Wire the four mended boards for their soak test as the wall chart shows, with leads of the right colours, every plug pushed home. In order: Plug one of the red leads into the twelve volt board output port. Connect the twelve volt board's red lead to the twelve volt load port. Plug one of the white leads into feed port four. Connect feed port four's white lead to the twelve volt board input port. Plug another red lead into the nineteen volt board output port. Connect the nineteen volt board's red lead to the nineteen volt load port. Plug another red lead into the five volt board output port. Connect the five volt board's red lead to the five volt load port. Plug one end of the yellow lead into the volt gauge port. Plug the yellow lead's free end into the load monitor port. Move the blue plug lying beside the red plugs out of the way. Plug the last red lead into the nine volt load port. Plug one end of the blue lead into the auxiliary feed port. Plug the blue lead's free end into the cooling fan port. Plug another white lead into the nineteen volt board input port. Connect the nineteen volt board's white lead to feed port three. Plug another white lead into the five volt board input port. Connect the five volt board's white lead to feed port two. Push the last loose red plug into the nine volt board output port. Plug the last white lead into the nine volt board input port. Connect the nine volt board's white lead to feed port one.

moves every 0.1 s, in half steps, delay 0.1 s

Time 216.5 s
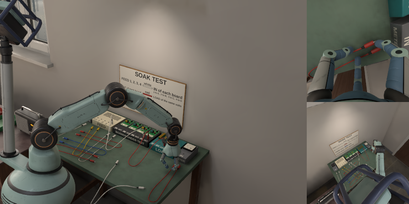C527 R532779601500600499600500501047t500479646i547527647m484510646e461668589

R502506499
R500506500
R500508500
R501508502
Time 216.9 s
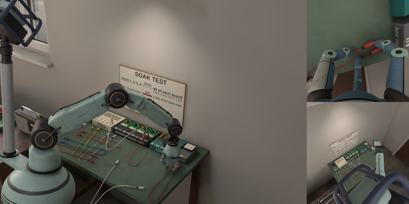C527 R532781601499600498600501501047t500479646i547527647m484510646e461669589

R502508504
R502508504i499499500
hold
hold
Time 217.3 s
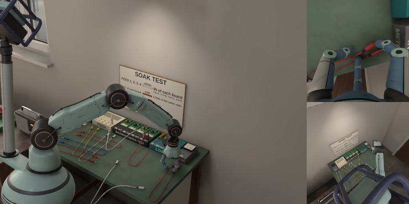C527 R532782601499600499600501501047t500479646i548528647m484510646e462671590

Ri498498500
hold
Ri497498500
Rt500509501m506496500
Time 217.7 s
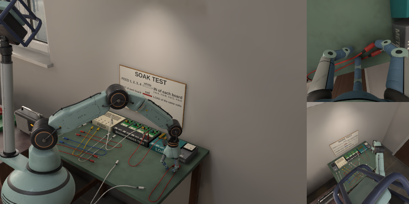C527 R532782601499600499600501501046t500479646i547526646m484510646e462671590

Rt500510501i498501501m506496501
Rt500511499i500502500m507496500
Rt500508499i501503501m507496499
Ri503502500
